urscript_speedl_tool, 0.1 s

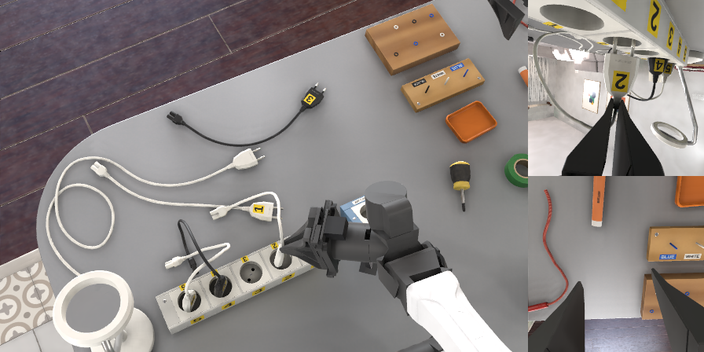R 516 961 754, -3 100 -1, -80 -3 -60, 75. L 67 974 316, -91 36 20, -24 -8 -97, 8. Camera 1082, 3 91 41, 100 -3 0

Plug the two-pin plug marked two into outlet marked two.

speedl(in_tool([0.000, 0.000, 0.000, 0.00, 0.00, 0.00]), a=5) # right
rq_move(0) # right
speedl(in_tool([-0.005, -0.004, 0.001, 0.01, -0.02, -0.04]), a=5) # left
rq_move(255) # left
